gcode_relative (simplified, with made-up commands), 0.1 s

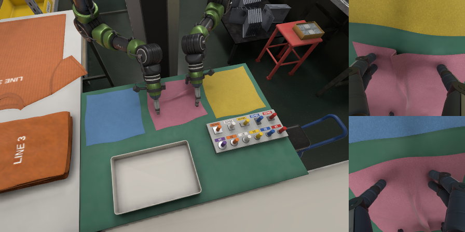R 324 -79 21, -2 0 -100, -100 7 2, 81, tips 0 -49 146, 12 49 146, -12 49 146. L 304 102 17, -2 0 -100, 100 1 -2, 116, tips 0 68 145, 12 -65 147, -12 -65 147. Base. Camera 758 -100 707, -45 11 -89, 23 97 0

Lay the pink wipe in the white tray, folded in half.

T2 G91 G1 X1.4 Y0.1 Z-0.4 A0.0 B0.0 C0.0 S117.7
